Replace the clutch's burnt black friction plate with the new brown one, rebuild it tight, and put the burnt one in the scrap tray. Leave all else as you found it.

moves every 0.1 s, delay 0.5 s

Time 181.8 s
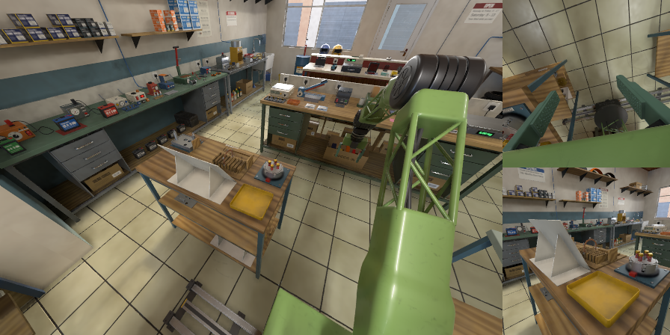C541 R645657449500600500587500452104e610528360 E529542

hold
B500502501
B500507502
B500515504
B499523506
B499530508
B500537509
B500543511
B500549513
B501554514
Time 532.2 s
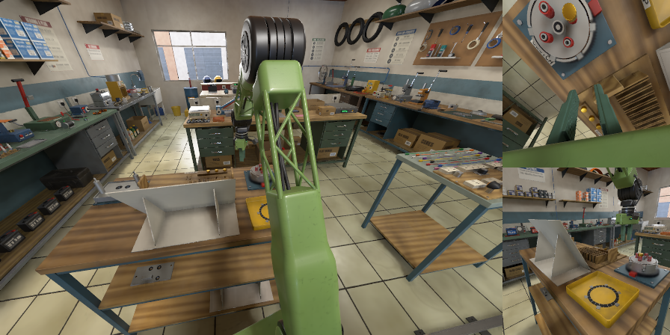C532 R485618461500600500498500400028e510493367 E478532

R462505509500461500500
R463506508500462501500
R462509508500462501500
R464511508500462500500
R466516508500461500500
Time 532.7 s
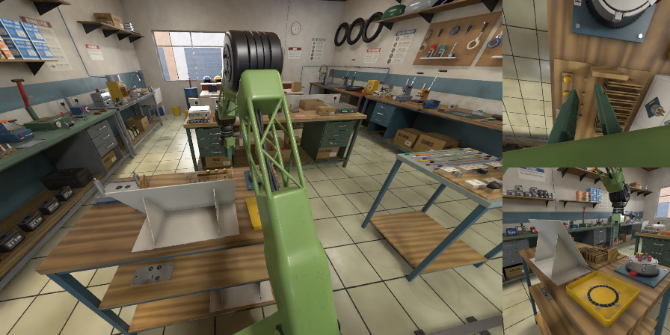C532 R464619465500600500565500424028e499499371 E478532

R468520507500462501500
R473524506501463501500
R478527505501464500500
R485530503500466500500
R490530502500469500500
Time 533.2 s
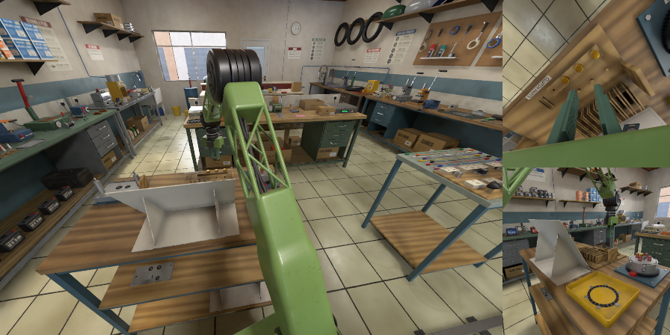C532 R444624470500600499599500486028e487507377 E478532

R495524501500477500500
R498516500500485500500
R499508500
hold
R500499500
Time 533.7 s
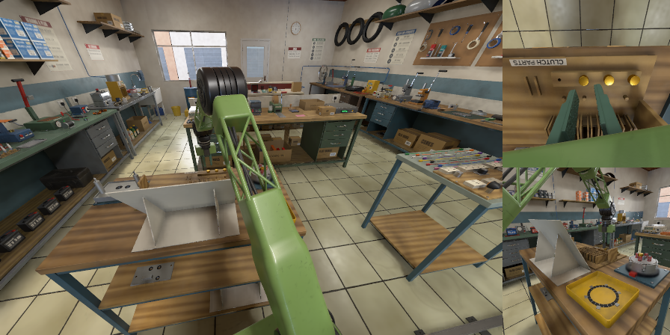C532 R433639472500600500587500550028e479516384 E478532

R501499500500500500500
hold
R500501500
R500507500
R501512500
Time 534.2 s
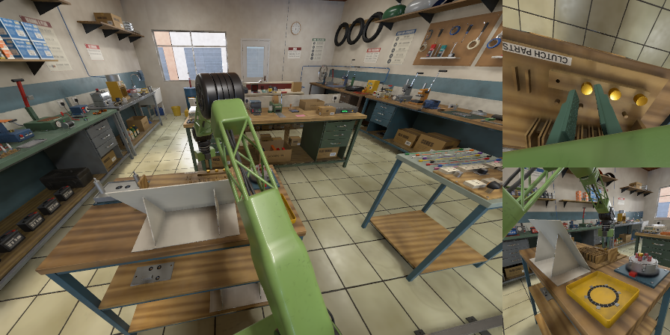C531 R433644472500600500580500561028e478518386 E478532

R501512500
R500508500
R499504500
R500502500
hold
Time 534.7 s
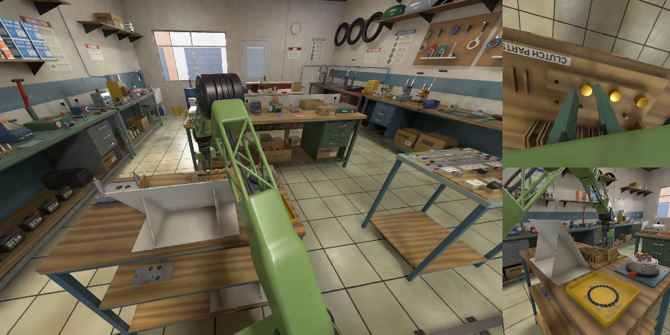C531 R433646472500600500579500561028e477519387 E478532

hold
R500500500500500500472
hold
hold
hold
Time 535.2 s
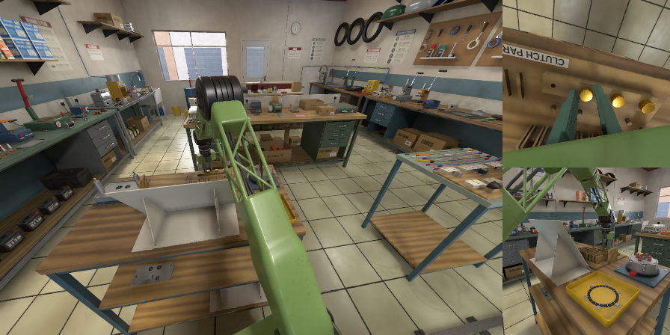C531 R433649472500600500579500561028e477520387 E478532

R500497500500499500500
R500488500500497500500
R501477500500493500500
R505469500500484501500
R511467499500477500500
R517469499500474500500
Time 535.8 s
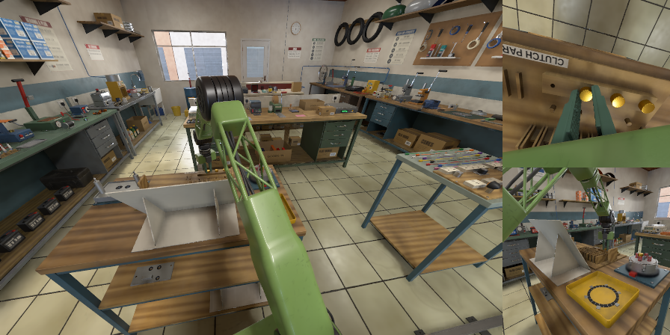C531 R433649472500600500579500561020e477520387 E478532

R522473499500473500500
R530477499500473500500
R535481498500472500500
R540484498500469500500
R545488498500466499500
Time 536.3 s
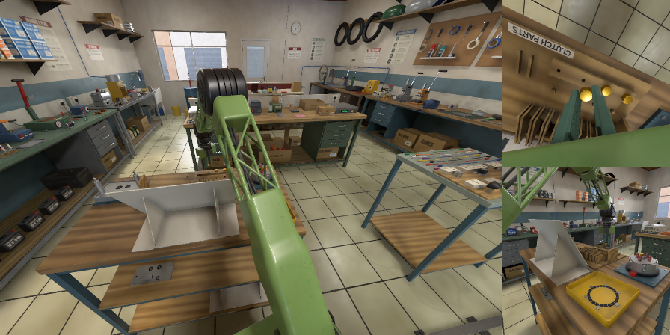C531 R436635472500600500560500580020e482513382 E478532

R548492498500465499500
R549495497500465500500
R548497498500465500500
R547499498500466499500
R546500498500466499500
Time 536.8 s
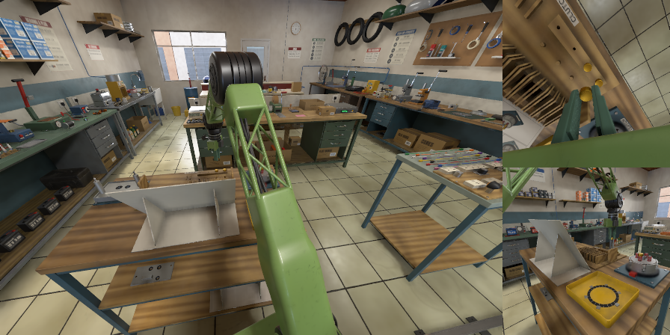C532 R454624471499600500509500600020e495504377 E478532

R547500497500466500500
R547501497500467500500
R546501498500467499500
R545501498500467499500
R542502498500469500500
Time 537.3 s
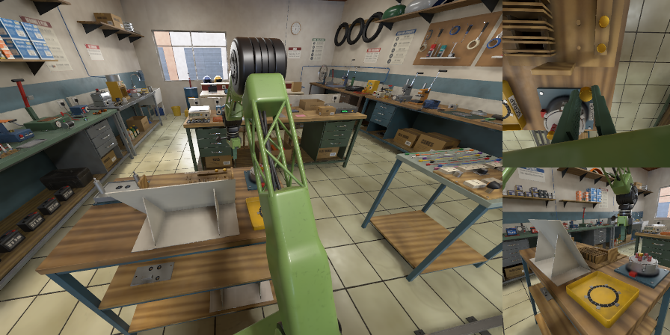C532 R481622470500600500446500584020e509499374 E478532

R537504498500473500500
R525506499500481500500
R514506500500488500500
R507504500
hold
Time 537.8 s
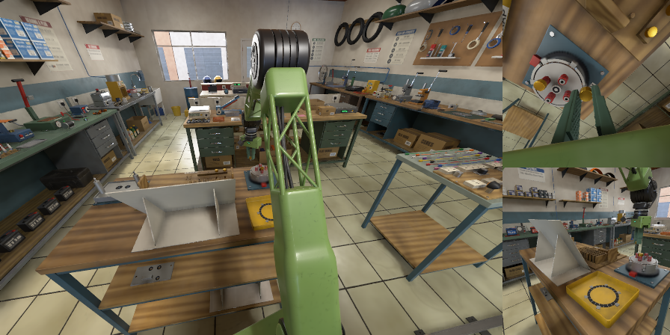C531 R505622469500600500407500537020e522496373 E478532

hold
hold
R499504500
R498508500
R499510501
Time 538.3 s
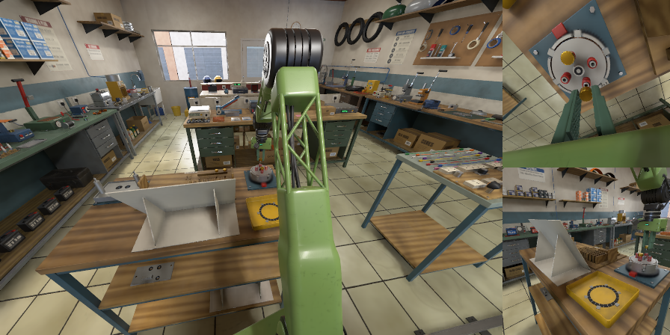C531 R515625468499600500401499512020e526496374 E478532

R500509500
R500508500
R500506500
R500504500
hold
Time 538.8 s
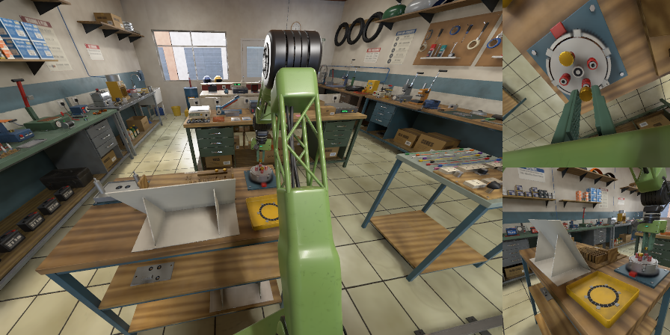C531 R515628468500600500401500512020e525497375 E478532

hold
R500502500500517500500
R500502500500534500500
R500502500500541500500
R500502500500542500500
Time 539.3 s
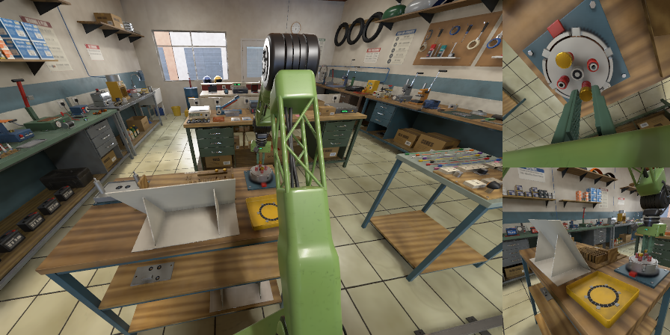C531 R515630468500600500401500512020e525498376 E478532

R500502500500542500500
R500502500500542500500
R500502500500542500500
R500502500500542500500
R499502500500542500500
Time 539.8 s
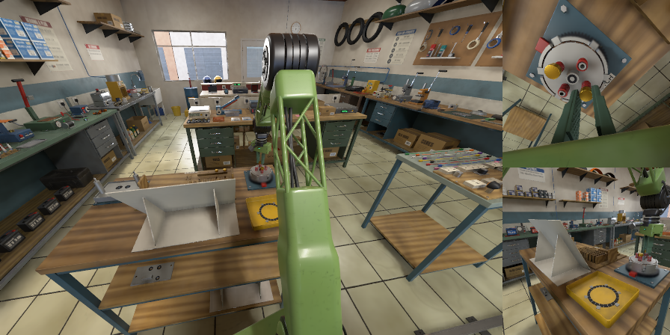C531 R515630468500600500422500563020e525498376 E478532

R499501500500541500500
R500501500500541500500
R500502500500542500500
R500502501500542500500
R499502501500542500500
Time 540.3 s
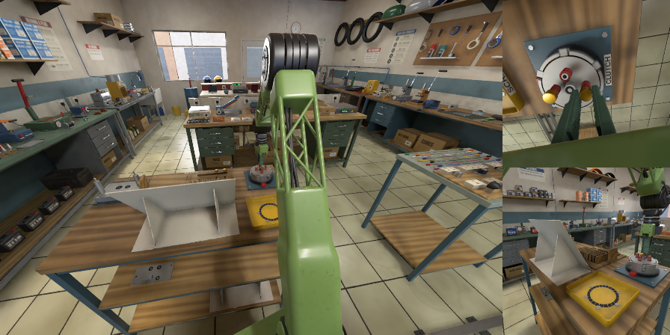C531 R515630468500600500489500599020e525498376 E478532

R499501500500542501500
R500501500501542501500
R500501501500542500500
R500502501500542500500
R500501501500542500500
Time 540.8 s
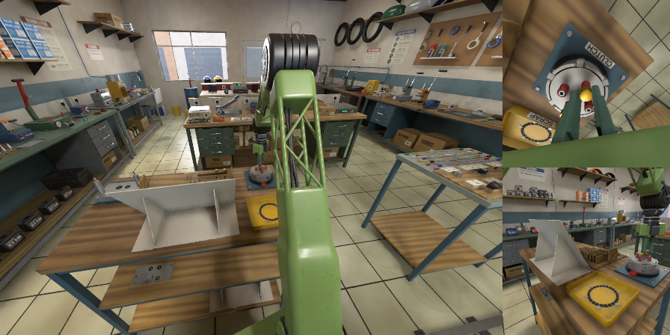C531 R515630468501600500561500579020e525498376 E478532

R500501500501542500500
R500501501500542500500
R500501501500541500500
R500502501500541500500
R500501500501541500500
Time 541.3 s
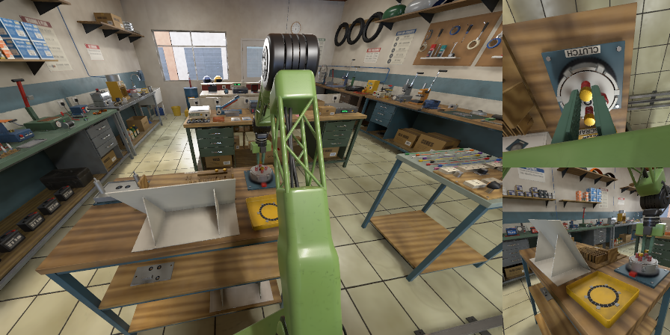C531 R515630468500600500599500513020e525498376 E478532

R500501500500541500500
R500501501500541500500
R500502501500541500500
R500501500501542500500
R500501500501542500500
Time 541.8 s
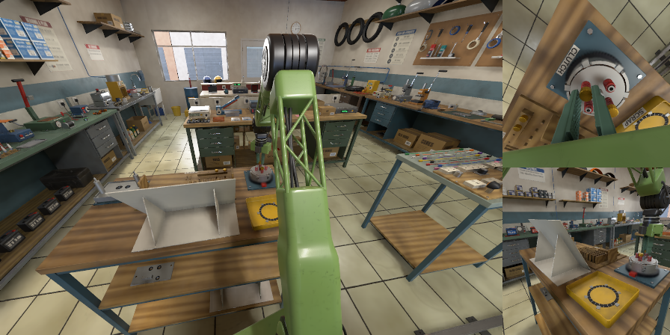C531 R515630468500600500580500440020e525498376 E478532

R500501500500541500500
R500502501500541501500
R500502500501541500500
R500502500500541500500
R500502500500541500500
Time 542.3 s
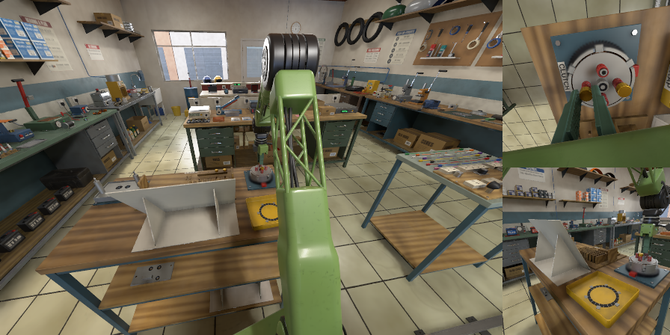C531 R515630468500600500514500401020e525498376 E478532

R500502500500541500500
R500502500500541500500
R500502500500542500500
R500501500500532500500
R500501500500515500500
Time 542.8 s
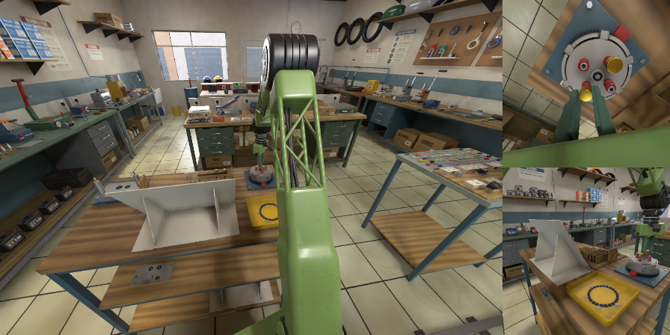C531 R515630468500600500441500419020e525498376 E478532

hold
hold
R500501500500500500510
R500501500500500500508
R500501500
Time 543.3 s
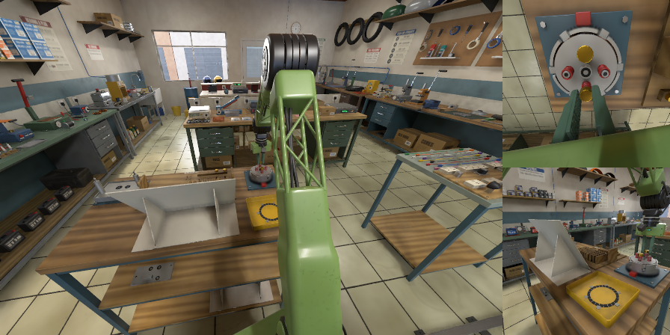C531 R515630468500600500406500467020e525498376 E478532

hold
R500500500500497500500
R500500500500482500500
R500500500500467500500
R500500500500460500500
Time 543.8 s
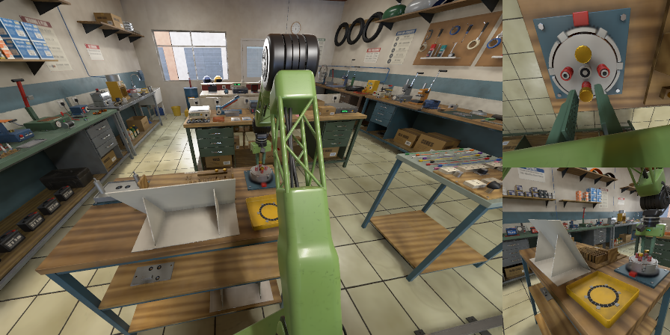C531 R515631468500600500405500468028e525498376 E478532

R500500500500459500500
R500500500500459500500
R500500500500459500500
R500500500500459500500
R500500500500459500500
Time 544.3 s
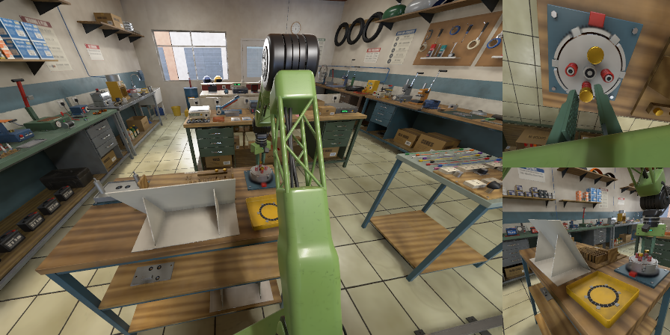C531 R515631468500600500426500432028e525498376 E478532

R500500500500459500500
R500500500500459500500
R500500500500459500500
R500500500500459500500
R500500500500459500500
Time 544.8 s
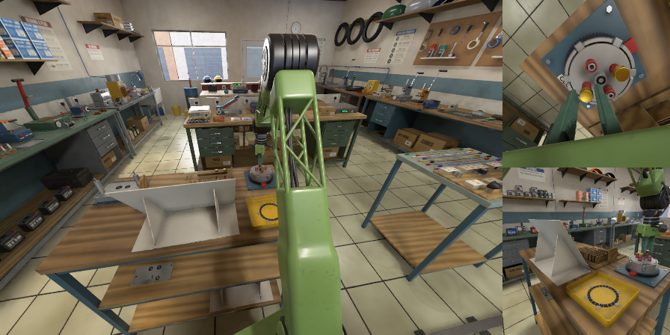C531 R515631468500600500495500400028e525498376 E478532

R500500500500459500500
R500500500500459500500
R500500500500459500500
R500500500500458500500
R500500500500458500500
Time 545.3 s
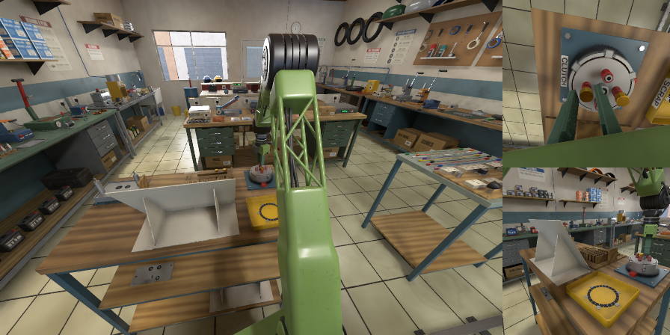C531 R515631468500600500566500425028e525498376 E478532

R500500500500459500500
R500500500500459500500
R500500500500459500500
R500500500500459499500
R500500500500459499500
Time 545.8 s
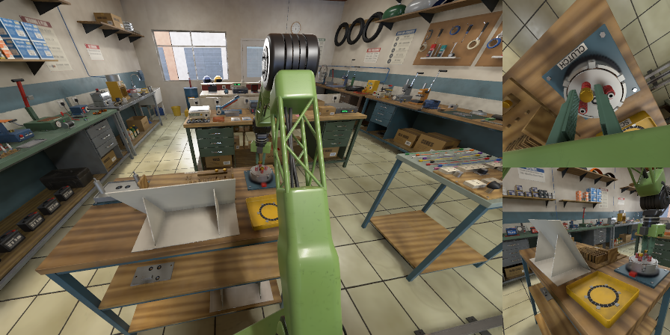C531 R515631468500600500600500494028e525498376 E478532

R500500500500459500500
R500500500500459500500
R500500500500459500500
R500500500500459500500
R501500500500459500500
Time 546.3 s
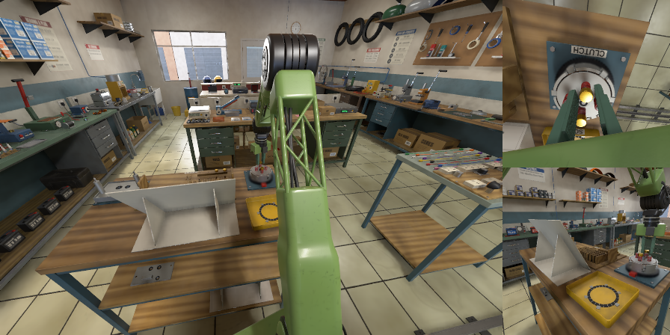C531 R515631468500600500576500565028e525498376 E478532

R500500500500459500500
R500500500500459500500
R500500500500459500500
R500500500500459500500
R500500500500459500500
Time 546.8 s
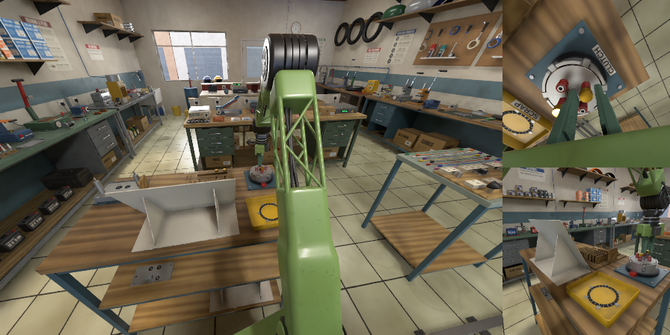C531 R515631468500600500508500600028e525498376 E478532

R500500500500459500500
R500500500500459500500
R500500500500459500500
R500500500500459500500
R500500500501468500500
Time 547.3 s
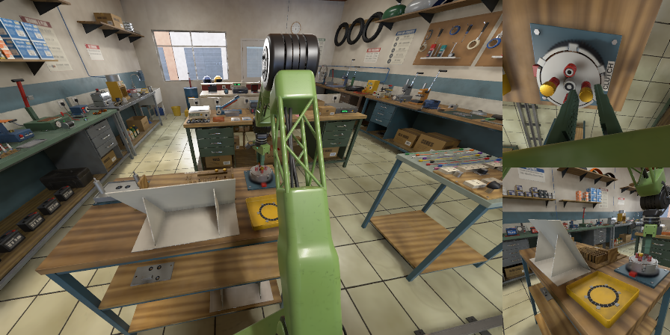C531 R515631468500600500436500577028e525498376 E478532

R500500500501484500500
R500500500500496500500
hold
hold
R500500500500500500472
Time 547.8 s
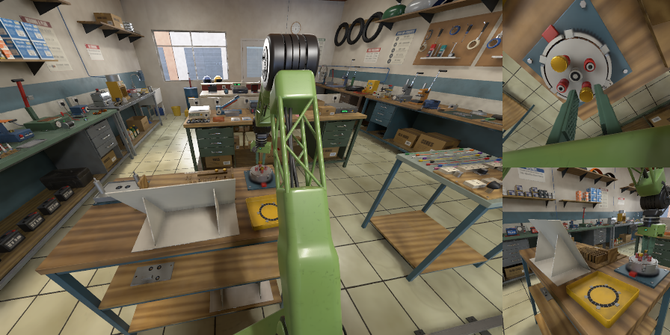C532 R515631468500600500401500515028e525498376 E478532

hold
hold
hold
hold
hold
R500499500500510500500
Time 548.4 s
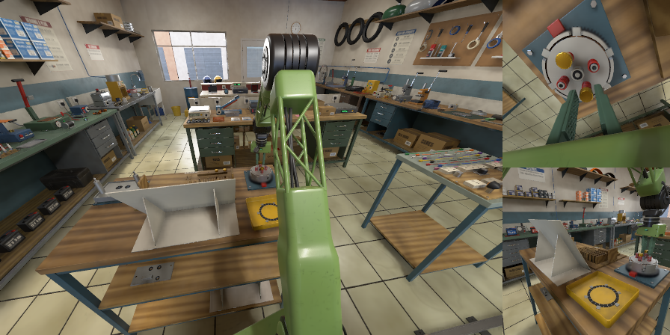C531 R515631468500600500401500512025e525498376 E478532

R500499500500526500500
R500499500500537500500
R500499500500541500500
R500499500500541500500
R500499500500541500500
